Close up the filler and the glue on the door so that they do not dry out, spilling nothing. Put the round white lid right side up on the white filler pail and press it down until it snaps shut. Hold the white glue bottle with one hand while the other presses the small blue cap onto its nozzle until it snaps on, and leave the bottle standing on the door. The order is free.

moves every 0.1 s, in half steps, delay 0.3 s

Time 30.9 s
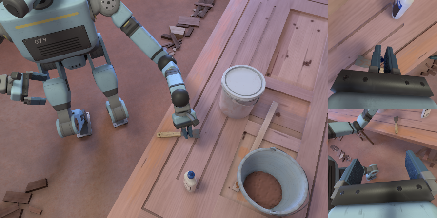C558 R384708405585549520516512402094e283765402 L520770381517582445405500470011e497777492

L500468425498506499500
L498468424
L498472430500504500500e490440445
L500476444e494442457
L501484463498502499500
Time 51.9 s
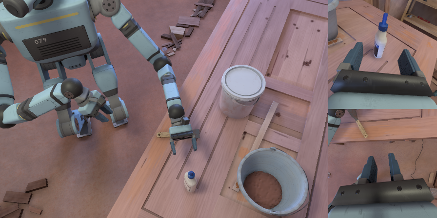C558 R439735389556580481468500405028e326747399 L516773367518519404402500481079e491790506

done
